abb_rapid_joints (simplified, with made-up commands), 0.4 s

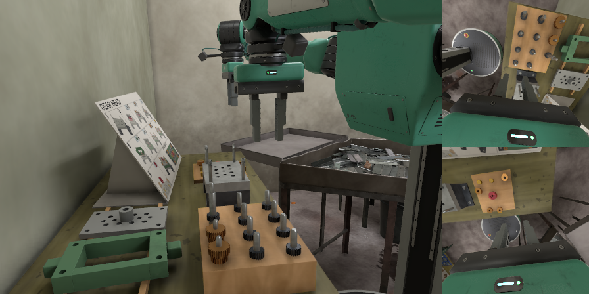R joints 108 67 -95 131 -77 94 -116, 420 -289 1048, 1 1 -100, 0 -100 -1, 36. L joints 96 44 -85 124 -81 95 -13, 451 154 1031, 0 0 -100, 100 -7 0, 29. Torso joints 612. Camera 617 655 1141, -15 -96 -24, -99 17 -4
T_ROB_R: MoveAbsJ [108.2,67.3,-94.7,130.9,-77.4,93.9,-116.2], v10, fine, tool0;
T_ROB_R: g_MoveTo 35.9;
T_ROB_L: MoveAbsJ [96.1,44.2,-85.1,124.5,-81.4,95.2,-13.0], v10, fine, tool0;
T_ROB_L: g_MoveTo 29.4;
Set_torso [612.1];

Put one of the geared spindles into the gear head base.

T_ROB_L: MoveAbsJ [89.8,44.5,-89.0,125.6,-89.8,91.2,-12.8], v200, fine, tool0;
T_ROB_L: g_MoveTo 22.4;
